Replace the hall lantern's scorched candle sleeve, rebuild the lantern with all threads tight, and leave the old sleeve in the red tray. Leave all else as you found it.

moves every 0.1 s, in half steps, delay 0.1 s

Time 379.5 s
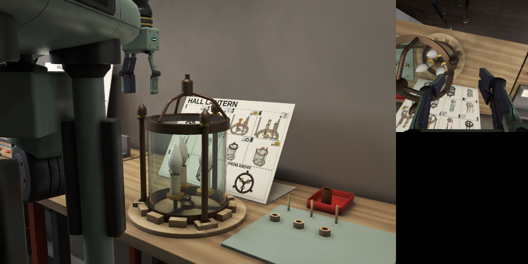C511 R465515486500600500410500544070e388498469

R422506589502428499500
R418508582502430499500
R432508566502442501500
R457508546502460501500
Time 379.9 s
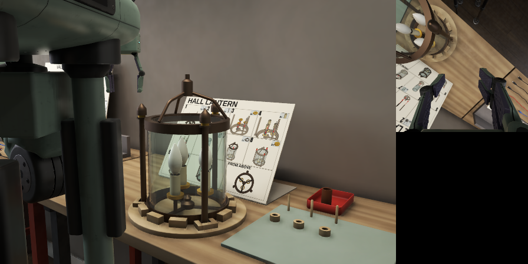C511 R450516503501600499400501497070e382498463

R478506525502478501500
hold
hold
hold
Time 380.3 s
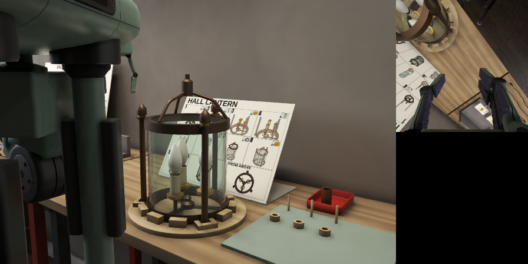C511 R446517508500600500401500483070e380498461

hold
hold
hold
hold
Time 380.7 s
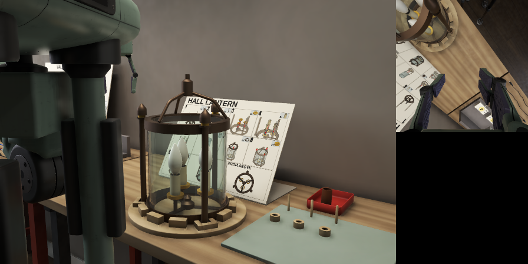C511 R446517508500600500401500483070e380497461

hold
hold
hold
hold
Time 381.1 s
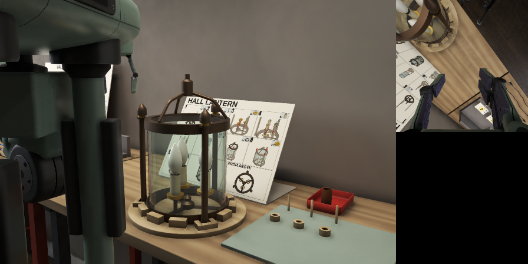C511 R446517508500600500401500483070e380497461

done
